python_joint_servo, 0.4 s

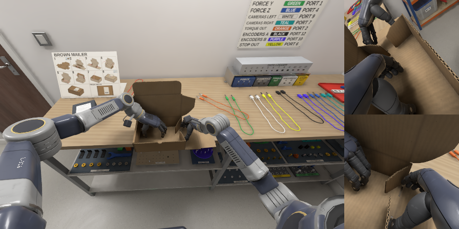R joints 45 38 -67 96 35 -66 40, 546 -106 914, 1 42 -91, 100 -3 0, 85, tips 13 -3 125, 19 97 126, 4 97 125, -12 99 121, -27 96 106. L joints 20 80 -101 49 129 -64 -73, 555 45 897, -9 -1 -100, 3 100 -1, 73, tips 14 -2 124, 21 -89 125, 4 -90 124, -13 -90 122, -28 -92 108. Torso joints 605. Base. Head -5 44. Camera 113 -9 1470, 72 -6 -70, -9 -100 0
right.servo_j([0.789, 0.665, -1.163, 1.672, 0.611, -1.143, 0.700])
right.gripper.move(0.085)
right.move_thumb(0.013, -0.003, 0.125)
right.move_index(0.019, 0.097, 0.126)
right.move_middle(0.004, 0.097, 0.125)
right.move_ring(-0.012, 0.099, 0.121)
right.move_little(-0.027, 0.096, 0.106)
left.servo_j([0.340, 1.398, -1.768, 0.861, 2.250, -1.125, -1.273])
left.gripper.move(0.073)
left.move_thumb(0.014, -0.002, 0.124)
left.move_index(0.021, -0.089, 0.125)
left.move_middle(0.004, -0.090, 0.124)
left.move_ring(-0.013, -0.090, 0.122)
left.move_little(-0.028, -0.092, 0.108)
torso.move(0.605)
base.move(0.000, 0.000, 0.000)
head.move(-0.089, 0.768)

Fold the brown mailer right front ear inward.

right.servo_j([0.705, 0.672, -1.154, 1.658, 0.564, -1.141, 0.771])
right.move_thumb(0.015, -0.002, 0.125)
right.move_index(0.021, 0.097, 0.126)
right.move_middle(0.004, 0.098, 0.125)
right.move_little(-0.028, 0.099, 0.105)
left.servo_j([0.332, 1.380, -1.775, 0.838, 2.247, -1.131, -1.286])
left.gripper.move(0.070)
left.move_thumb(0.015, -0.005, 0.125)
left.move_index(0.021, -0.090, 0.125)
left.move_middle(0.004, -0.090, 0.125)
left.move_ring(-0.013, -0.091, 0.122)
left.move_little(-0.027, -0.092, 0.109)
